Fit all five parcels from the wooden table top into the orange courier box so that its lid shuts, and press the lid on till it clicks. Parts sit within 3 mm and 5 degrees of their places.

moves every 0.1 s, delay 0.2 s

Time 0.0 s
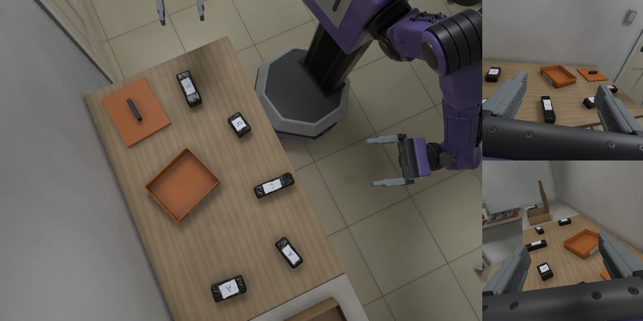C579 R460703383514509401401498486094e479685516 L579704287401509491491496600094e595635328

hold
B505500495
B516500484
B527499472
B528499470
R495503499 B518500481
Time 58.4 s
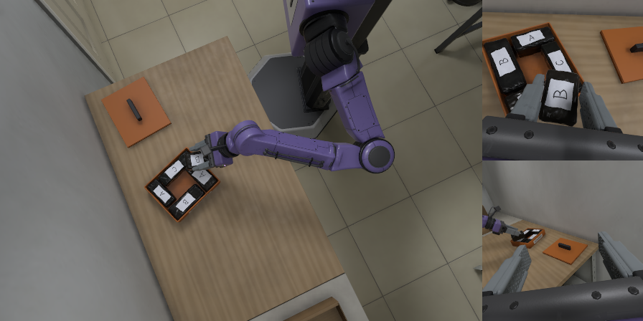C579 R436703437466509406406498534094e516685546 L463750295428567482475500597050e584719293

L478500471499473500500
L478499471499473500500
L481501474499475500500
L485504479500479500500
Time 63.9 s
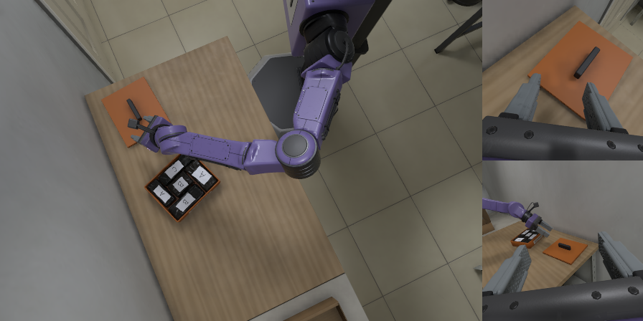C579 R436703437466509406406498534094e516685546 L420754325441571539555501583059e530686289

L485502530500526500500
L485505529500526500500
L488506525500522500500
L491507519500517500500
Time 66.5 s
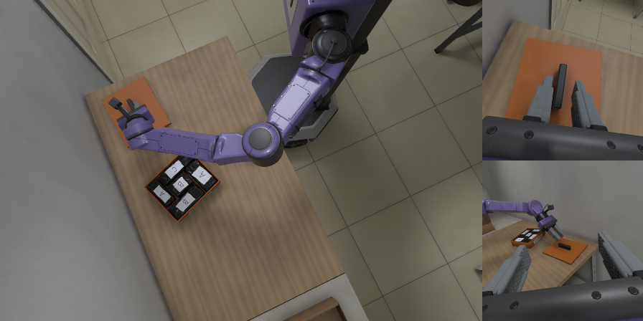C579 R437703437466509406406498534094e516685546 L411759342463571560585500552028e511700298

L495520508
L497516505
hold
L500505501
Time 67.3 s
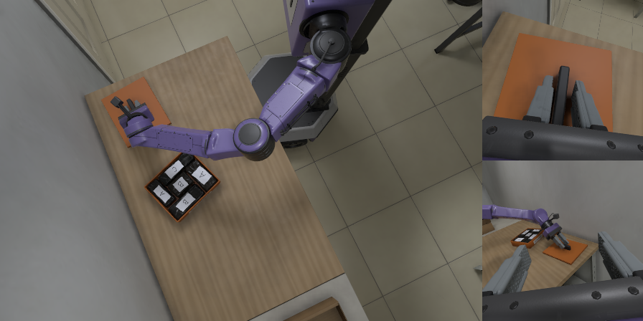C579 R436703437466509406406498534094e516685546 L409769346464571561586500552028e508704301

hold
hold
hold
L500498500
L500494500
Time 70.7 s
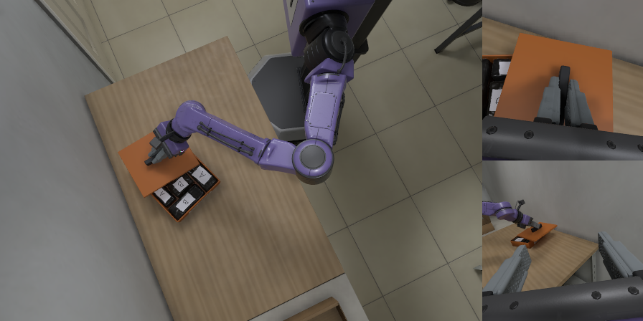C579 R436703437466509406406498534094e516685546 L435750296442570458441500581013e541691285

hold
hold
hold
hold
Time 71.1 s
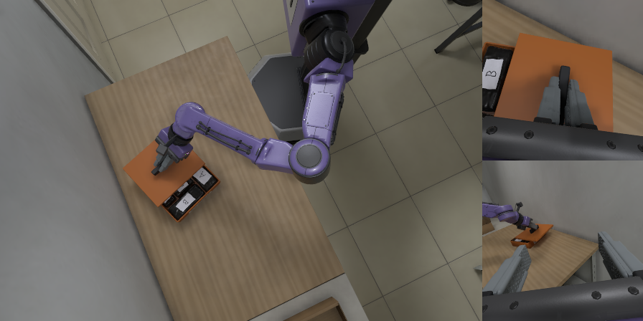C579 R436703437466509406406498534094e516685546 L438752292449570450430500571013e540691285

L507502493
L515504485
L526508474501500500500
L533509467
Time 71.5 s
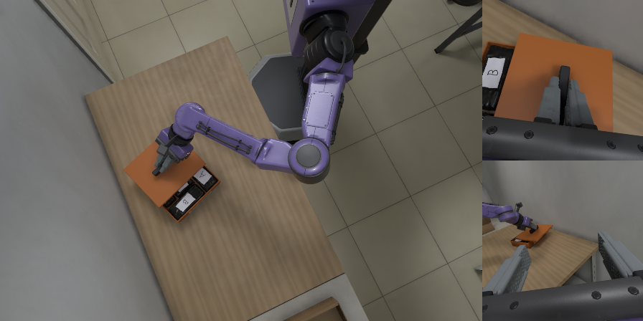C579 R436703438466509406406498534094e516685546 L440753290449570450430500571013e542692285

L532510468
L527508474
L516509484
L508509493
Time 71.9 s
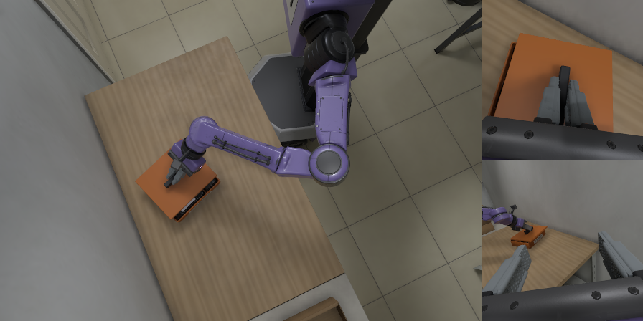C579 R437703437466509406406498534094e515685546 L450756281449570450430499571013e555697283

L503510498
L501509500
L500507500
hold
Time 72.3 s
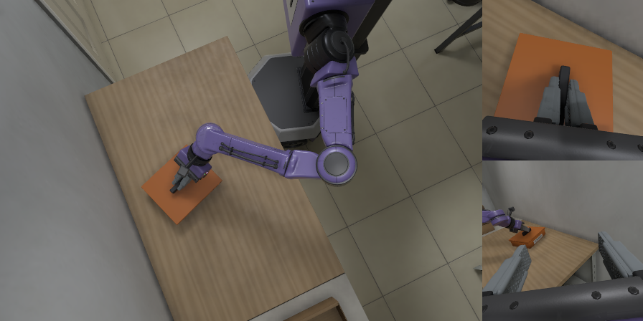C579 R436703437466509406406498534094e516685546 L451759279449570450430500571013e557698283

hold
hold
L500504500
L500507500
L500510500
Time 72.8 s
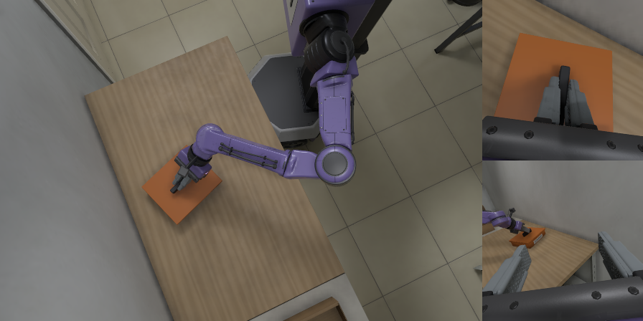C579 R437703438466509406406498534094e516685546 L451760279449570450430500571013e556698283

L501513500
L501515499
L501516499
hold
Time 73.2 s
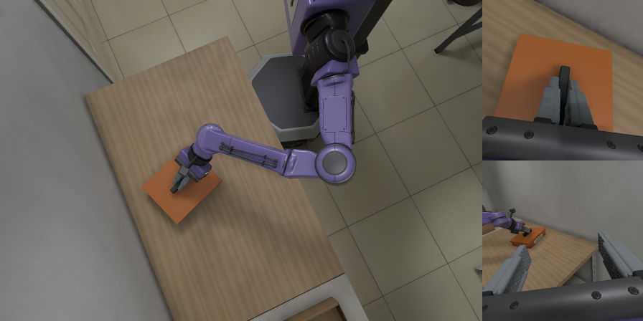C579 R437703438466509406406498534094e515685546 L451760279448569449430500571013e556697283

L501515499
L501511499
L501507499
L501502499
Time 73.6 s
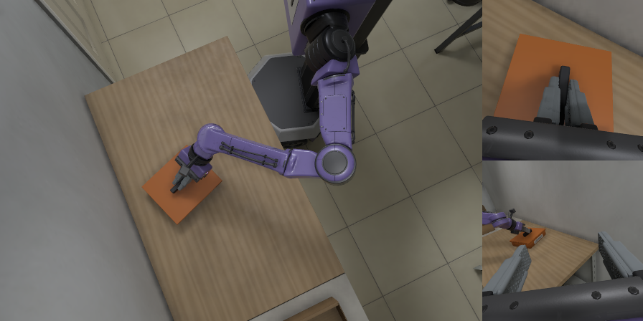C579 R437703438466509406406498534094e515685546 L451760279448569449430499571013e556698283

L501498499
L501494499
L500492500
L500491500501500499500
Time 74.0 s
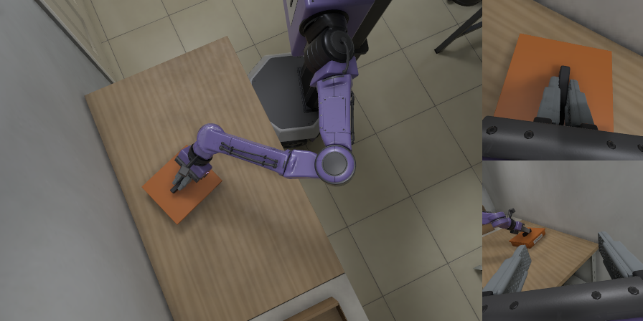C579 R436703438466509406406498534094e516685546 L451760279449570450430500571013e557698283

hold
hold
hold
hold
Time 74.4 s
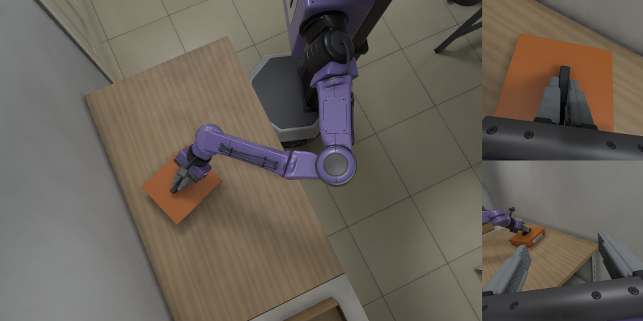C579 R436703437466509406406498534094e516685546 L451759279450571450430500571013e557698283

hold
L501500501
L501503501
L501505501
L501504501
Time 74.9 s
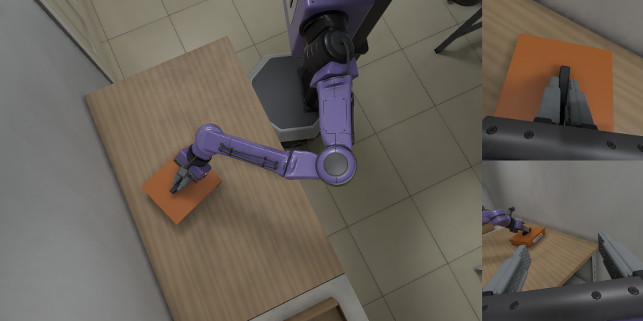C579 R436703437466509406406498534094e516685546 L451759279450571450430500571013e557698283

L501502501
hold
hold
hold
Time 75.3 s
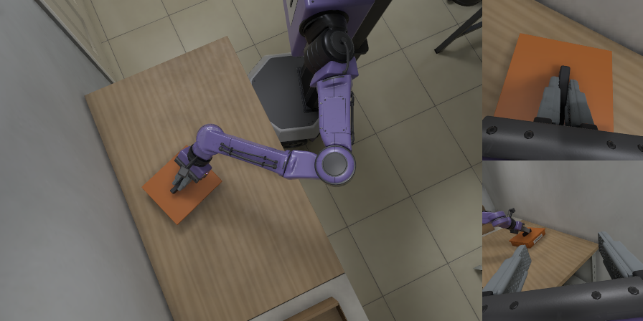C579 R436703437466509406406498534094e516685546 L451760279449570450430500571013e557698283

L500500500501500499540
L500500500501500499540
L500500500501500499529
hold
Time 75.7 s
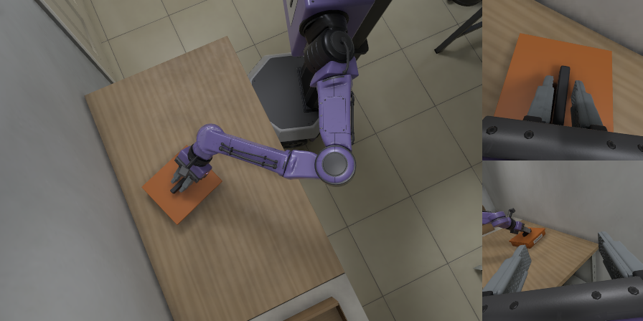C579 R436703437466509406406498534094e516685546 L451760279449570450430500571053e556698283

L501497501
L502490502
L506479505
L511465511
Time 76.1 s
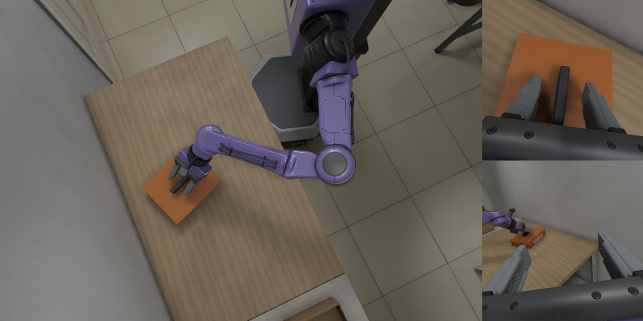C579 R436703437466509406406498534094e516685546 L451759279450571450430500571056e557698283

L518455517
L524449524
L526453525
L523461522
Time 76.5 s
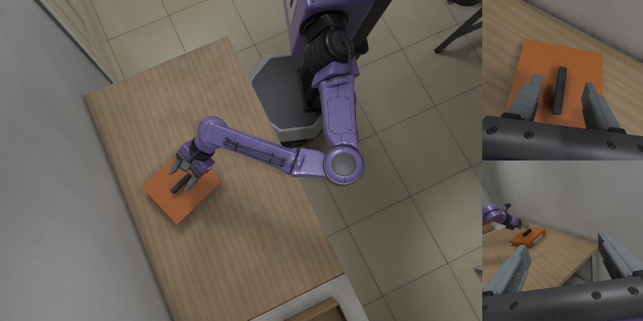C579 R436703437466509406406498534094e516685546 L456747283449571451430499571056e563700284

L516474515
L509486508
hold
L501498501
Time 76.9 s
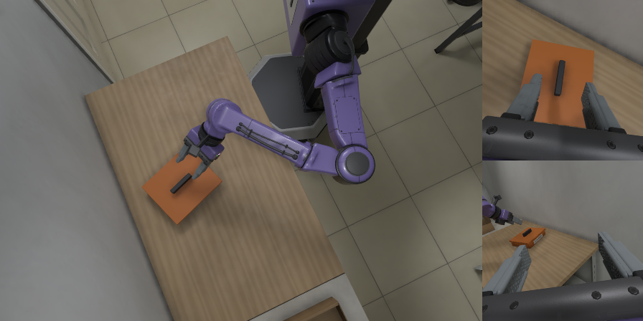C579 R437703438466509406406498534094e516685546 L462737289449571450430500571056e567701285

hold
hold
hold
hold
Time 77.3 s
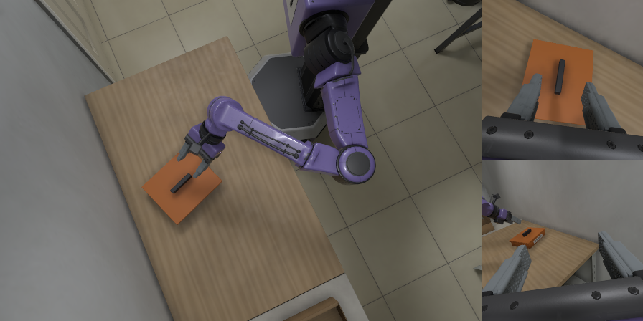C579 R436703437466509406406498534094e516685546 L462736289450571450430500571056e567701285

hold
hold
hold
hold
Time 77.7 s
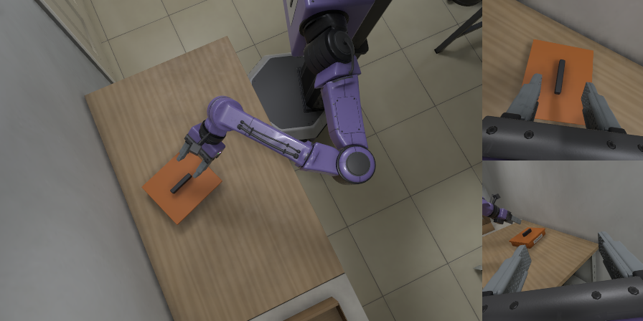C579 R436703437466509406406498534094e516685546 L462736289450571450430500571056e567701285

hold
hold
hold
hold
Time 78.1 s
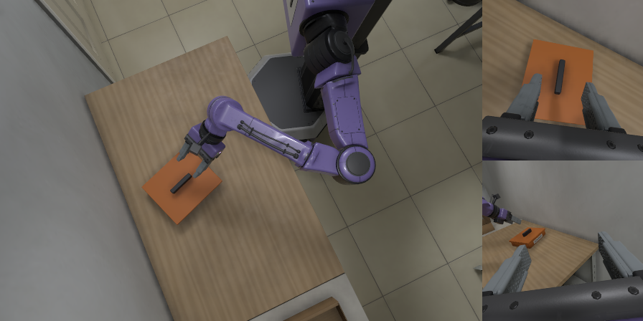C579 R436703437466509406406498534094e516685546 L462736289450571450430500571056e567701285

done
